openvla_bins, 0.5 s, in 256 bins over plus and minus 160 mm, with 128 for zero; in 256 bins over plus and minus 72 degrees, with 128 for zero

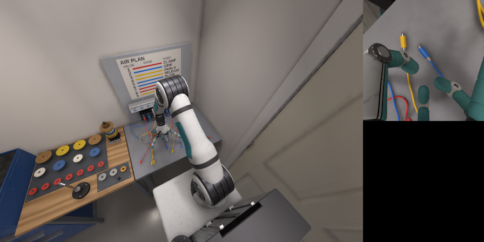R -119 152 938, 16 87 47, -37 -39 84, 33, tips 0 -24 132, 113 -36 128, 15 19 133, -14 20 132, -111 -36 131. Base. Camera 880, 0 -64 -77

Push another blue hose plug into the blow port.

130 131 132 128 126 126 52 128 128 128 128 128 128 128 128 128 128 128 128 128 128 128 128 128 128
